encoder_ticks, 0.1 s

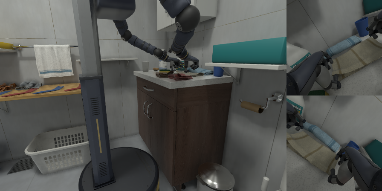R joints 34 20 -76 83 -15 -58 88, 550 -35 894, 26 8 -96, 97 -3 26, 20, tips 17 22 106, 17 72 108, 6 44 75, -10 40 65, -22 39 59. L joints 36 38 -74 78 -13 -19 89, 583 156 887, 26 -26 -93, -93 18 -31, 25, tips 17 -19 106, 17 -74 108, 6 -44 74, -10 -41 65, -21 -39 60. Torso joints 901. Base. Camera -162 -812 1000, 38 89 -26, 91 -41 -3
2437,2278,1179,2995,1883,1391,3055,20,17,22,106,17,72,108,6,44,75,-10,40,65,-22,39,59,2453,2485,1201,2940,1902,1828,3055,25,17,-19,106,17,-74,108,6,-44,74,-10,-41,65,-21,-39,60,901,0,0,2048

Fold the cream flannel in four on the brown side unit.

2433,2280,1179,3001,1880,1387,3055,21,17,21,106,17,73,108,7,44,75,-10,40,66,-21,39,59,2446,2489,1205,2948,1898,1825,3056,25,16,-19,106,16,-75,108,6,-44,74,-10,-40,66,-21,-39,60,901,0,0,2048
